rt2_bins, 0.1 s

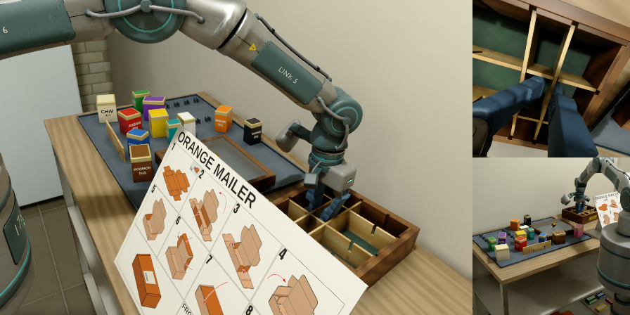R 741 -159 39, 0 1 -100, -26 97 0, 13. Base. Camera 295 -666 565, 38 77 -51, 91 -42 4

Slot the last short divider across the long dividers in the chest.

0 128 128 136 128 128 128 218 128 128 128
